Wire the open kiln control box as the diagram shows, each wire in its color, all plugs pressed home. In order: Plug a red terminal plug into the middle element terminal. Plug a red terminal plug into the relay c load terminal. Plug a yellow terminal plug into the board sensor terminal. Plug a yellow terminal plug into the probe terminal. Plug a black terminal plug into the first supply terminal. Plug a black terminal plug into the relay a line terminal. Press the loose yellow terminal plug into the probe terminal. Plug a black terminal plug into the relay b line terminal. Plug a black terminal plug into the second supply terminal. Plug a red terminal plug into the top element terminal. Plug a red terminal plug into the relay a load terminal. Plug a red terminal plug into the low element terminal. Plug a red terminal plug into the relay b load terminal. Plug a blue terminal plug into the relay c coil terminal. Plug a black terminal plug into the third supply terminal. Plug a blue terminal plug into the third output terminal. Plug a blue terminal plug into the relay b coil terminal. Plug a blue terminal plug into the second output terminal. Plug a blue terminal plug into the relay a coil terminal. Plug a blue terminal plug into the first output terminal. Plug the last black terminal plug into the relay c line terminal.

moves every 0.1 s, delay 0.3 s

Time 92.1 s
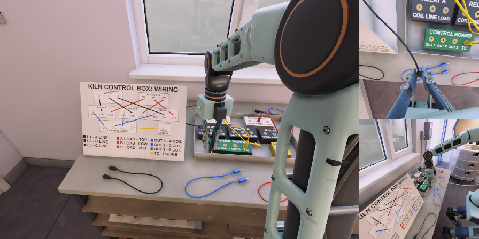C539 R528610361496600496597505525015e537506280

R509479535526509509500
R509490540526511506500
R509501543526512503500
R508516541522513498500
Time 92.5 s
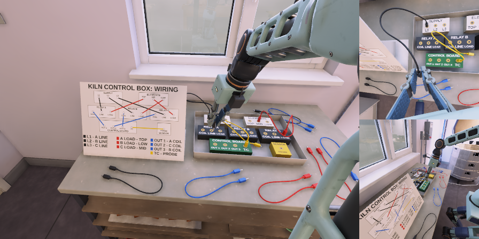C539 R532595374481592535597514518015e538503266

R507531537517513494500
R503545529512512492500
R502553520508510491500
R500550512505506493500
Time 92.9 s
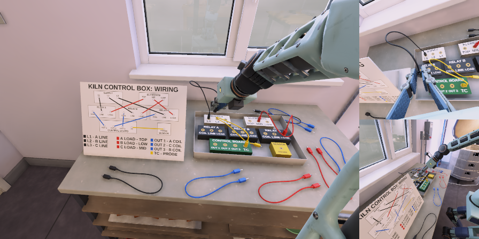C539 R536598392488574566599511505015e538504271

R499543506502503496500
R499532502
R497523500500500500500
R498512500
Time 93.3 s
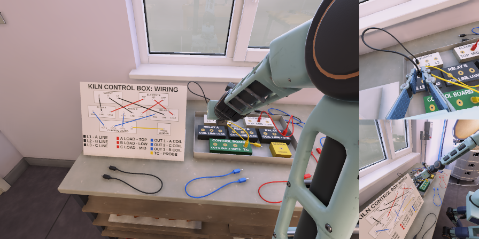C539 R537618400505567574600501493015e540509288

hold
hold
R500500500
hold
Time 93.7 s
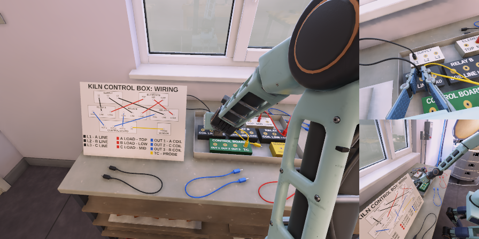C539 R536626400506566574600500492015e542511293

R500501499
R501502499
R501504499
R500505499
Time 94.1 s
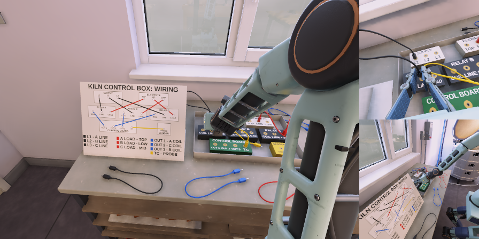C539 R536626400505567574600500493015e542511293

R500505500
R500505500
R500504500
R500504499
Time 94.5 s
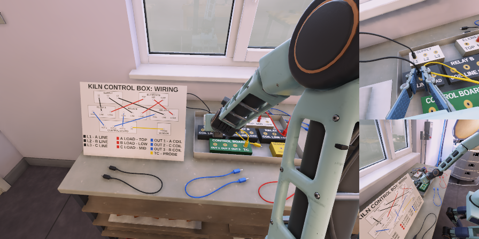C539 R537627400505567574600500493015e542512295

R500505501
hold
R500503500500500499500
hold
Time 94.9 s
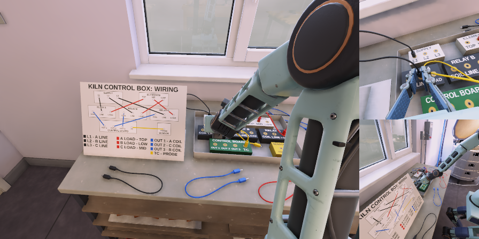C539 R537629400505566575600500492015e543513296

R500502500500500500500
hold
hold
R500506500
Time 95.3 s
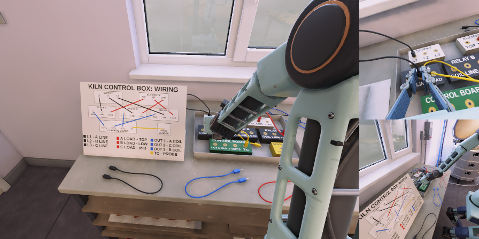C539 R537629400506566575600499492015e543513296

R500509500
R500512500
R500514500
hold
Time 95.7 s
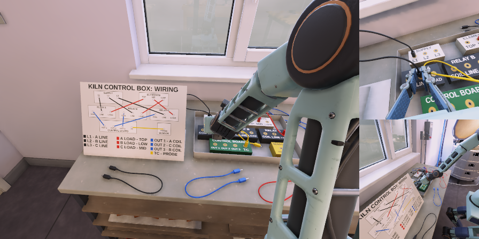C539 R537629400506566575600500492015e543513297

hold
R500506500
R500502500
R500500500
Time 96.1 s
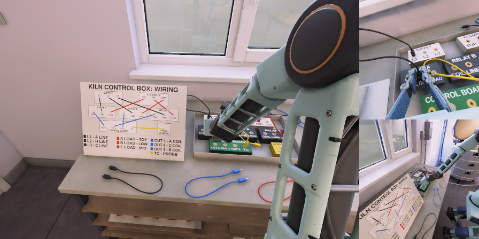C539 R537631400506565576600500492015e544514298

R500499500
hold
hold
R500499500500500500510
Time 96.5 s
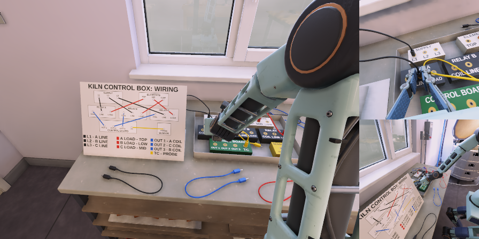C539 R537631400506566575600500492015e543513297

R500500500500500500506
hold
hold
hold
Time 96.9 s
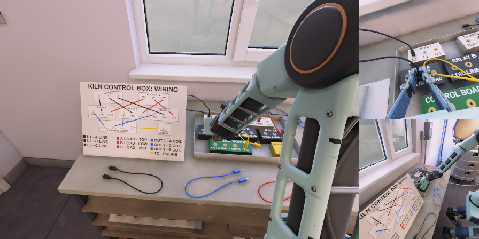C539 R537631400506566575600500492021e543513297

hold
R500498498
R500495494
R499490489
R499486484
R498481478
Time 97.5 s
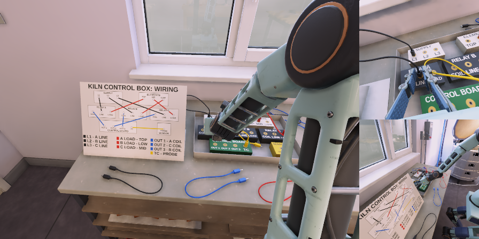C539 R537630399506566575600500493021e543512296

R498477474
R498473471
R497471467
R498472479
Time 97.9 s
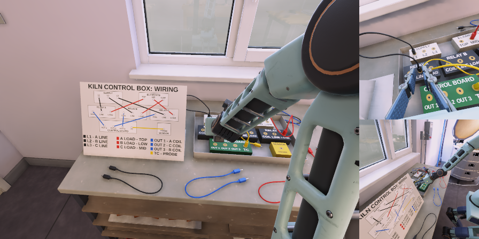C539 R536623391506566575600500493021e541509287

R500476503
R503480523499499500500
R507479529499497500500
R509479526500494500500
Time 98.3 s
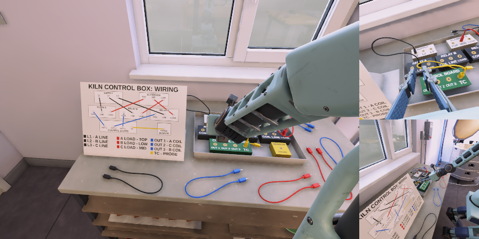C539 R535610382506566575600500493021e536503267

R508482520500493500500e498501506
R514481518500490499500e498501505
R526474520500482496500
R543475517499476493500
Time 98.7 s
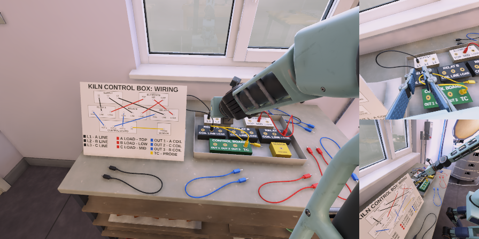C539 R539602393501567574600500499021e536504270

R551484505497473490500
R551493494495472487500
R549502486493473485500
R546510482491475483500
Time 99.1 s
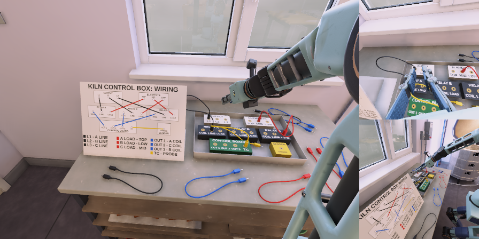C539 R551593399486569571596492527021e538504273

R542517480489476482500
R537521480488477482500
R534526480486479481500
R531532481484480481500
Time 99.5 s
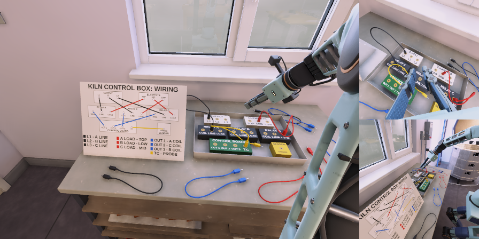C539 R574596392478583552570477567021e545508286

R527538483483480481500
R521542487483482483500
R513542491486486486500
R508538494490491490500
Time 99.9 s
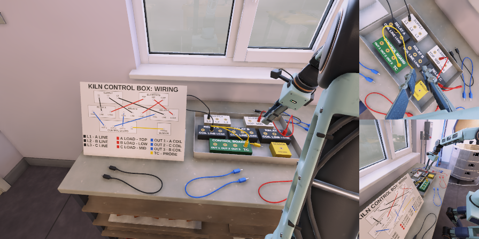C539 R587607384489595529543478588021e548512293

R503529497495496495500
R501518499
R500508500
hold
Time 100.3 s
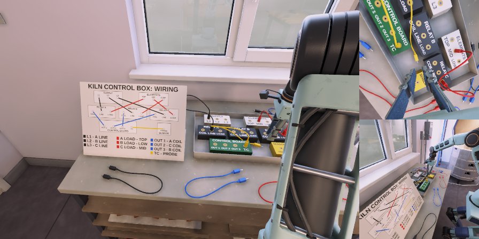C539 R593625380502599510523490597021e548519306

hold
R499503501500501500489
R498507501
R497511501500502500500
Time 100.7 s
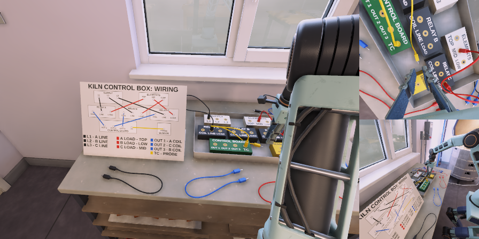C539 R593627380502599510523489597021e548520307

R497514501
R498516502500501500500e498506509
R499517502500501500500
R499515502
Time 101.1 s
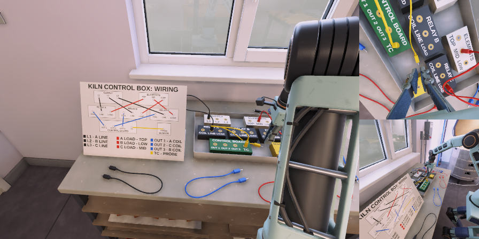C539 R592632381503599510525490596010e548521309

R500512500
R500508501
R500506501
hold
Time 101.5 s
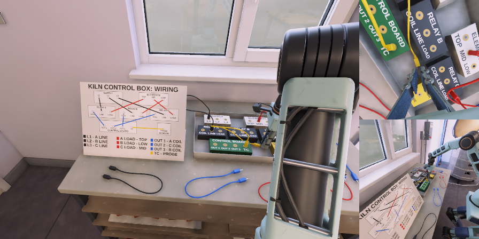C539 R591638382503599510526490596010e548524312

hold
hold
R500500500500500500490
hold
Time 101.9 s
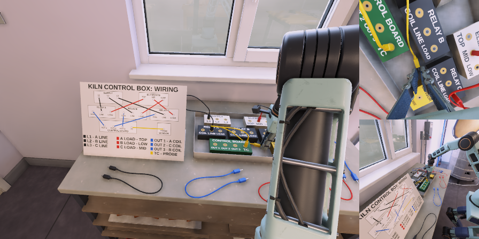C539 R591640382503599510526490596010e548524313

hold
hold
hold
hold
hold
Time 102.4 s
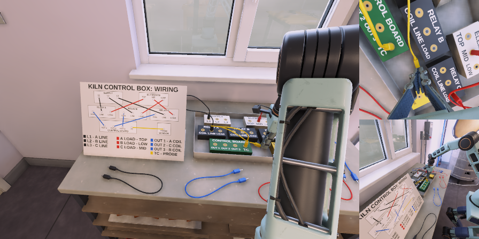C539 R592639382503599510526490596000e548524313

hold
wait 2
R499496500
R500491500
R503482501499499500500
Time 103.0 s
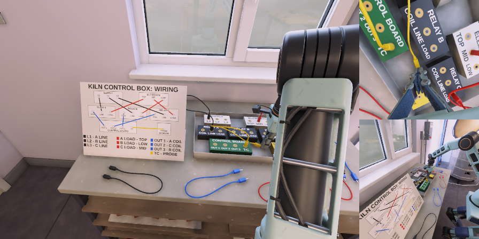C539 R592639382503599510526490596000e548524313

R506476502498497499500
R508480504497496498500
R504490503
R501499501
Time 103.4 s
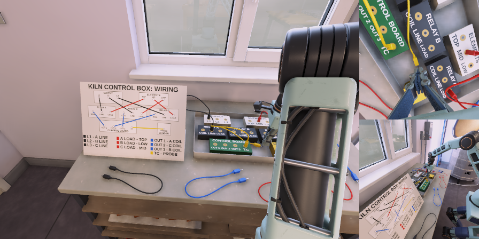C539 R593633382503600509524491597000e548523311

hold
R500500500500500500526
hold
hold
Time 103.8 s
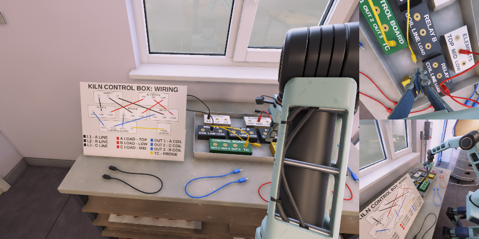C539 R594630383504600507521492597000e548523311

hold
hold
hold
hold
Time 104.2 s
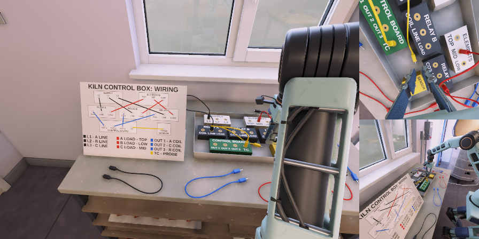C539 R594630383504600507521492597026e548523311

hold
R500499500
R501495500
R503490500
R505485499
R506481499
R505481500
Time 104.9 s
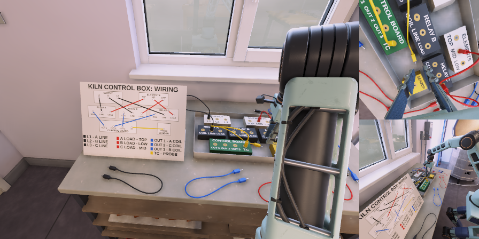C539 R594628383504600507521492597026e548523310

R504485500
R503493499
R502498500
hold
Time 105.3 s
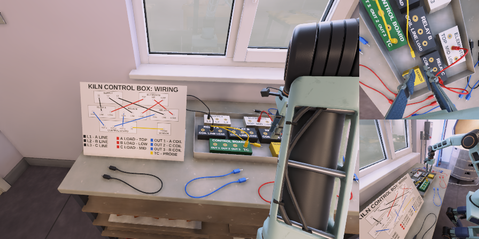C539 R596620383504600507521492597026e548521308

hold
R496504499499501501495
R492508499
R487513498499502501500
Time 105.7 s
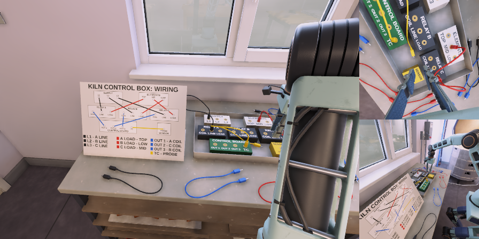C539 R597620383504600507521492597026e549521308

R485515498498502502500
R487514498498502502500
R491510499
R494505499499501501500
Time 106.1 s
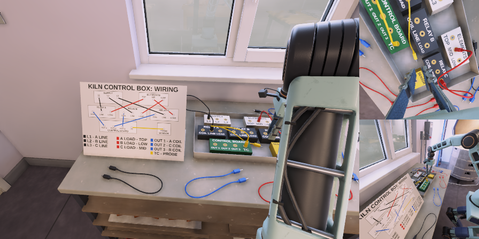C539 R592625382502600505524495597021e548522310

hold
hold
hold
R499502500500503500497
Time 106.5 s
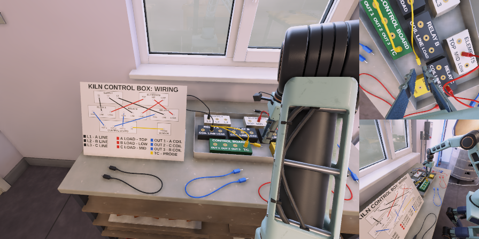C539 R589628382501600503526497597021e547522311

R498504501500505500500
R497506501500505499500
R498506501501504499500
R498506500
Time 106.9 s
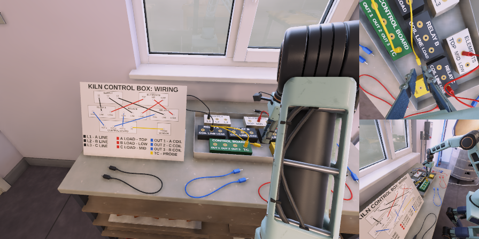C539 R589628382501600503529497596018e547523311

R500507500500501500500
R500510501
R500513501
R500513500
